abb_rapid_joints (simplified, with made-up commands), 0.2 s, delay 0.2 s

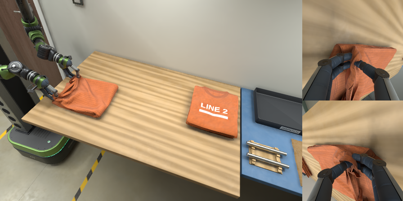R joints -37 -29 126 -57 -46 -116, 414 -109 49, 53 1 -85, -85 8 -53, 0, tips 0 -6 142, 12 7 144, -12 7 145. L joints -39 -27 124 -59 -50 -113, 416 101 42, 53 1 -85, 85 10 53, 0, tips 0 9 142, 12 -8 144, -12 -9 144. Torso joints 600. Base. Camera 1119 -688 843, -16 67 -72, 96 29 6
T_ROB_R: MoveAbsJ [-36.7,-29.3,126.3,-56.6,-46.3,-116.4], v10, fine, tool0;
T_ROB_R: g_MoveTo 0.0;
T_ROB_R: Set_thumb [0.0,-6.0,142.3];
T_ROB_R: Set_index [11.5,6.6,144.3];
T_ROB_R: Set_middle [-11.5,6.9,144.7];
T_ROB_L: MoveAbsJ [-39.4,-27.5,124.1,-59.3,-49.9,-113.5], v10, fine, tool0;
T_ROB_L: g_MoveTo 0.3;
T_ROB_L: Set_thumb [0.0,8.8,142.3];
T_ROB_L: Set_index [11.5,-8.5,144.3];
T_ROB_L: Set_middle [-11.5,-8.7,144.2];
Set_torso [600.4];
Set_base [0.0,0.0,0.0];

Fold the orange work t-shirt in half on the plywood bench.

T_ROB_R: MoveAbsJ [-36.2,-28.7,127.0,-53.8,-47.5,-119.8], v60, fine, tool0;
T_ROB_R: g_MoveTo 10.7;
T_ROB_R: Set_thumb [0.0,-16.1,144.8];
T_ROB_R: Set_index [11.5,14.9,145.8];
T_ROB_R: Set_middle [-11.5,15.4,146.2];
T_ROB_L: MoveAbsJ [-38.9,-27.1,124.7,-57.2,-50.6,-115.8], v50, fine, tool0;
T_ROB_L: g_MoveTo 0.0;
T_ROB_L: Set_thumb [0.0,4.9,141.7];
T_ROB_L: Set_index [11.5,-6.8,143.5];
T_ROB_L: Set_middle [-11.5,-6.0,143.8];
Set_base [-0.1,0.0,0.0];
